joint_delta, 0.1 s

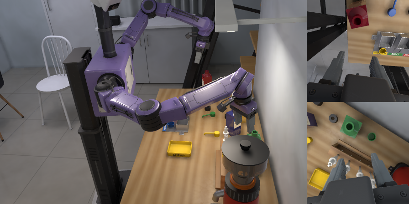R joints 95 53 98 71 -51 -113 24, 618 -358 229, 15 11 -98, 54 -84 -1, 54. L joints 147 32 20 90 -10 -98 33, 496 321 234, -21 6 -98, -25 -97 0, 54. Torso joints 706. Base. Camera 370 -1279 905, -9 86 -51, 99 5 -10

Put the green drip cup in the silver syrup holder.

R445447528337443564301500 L499500500499501499500500 B500500500
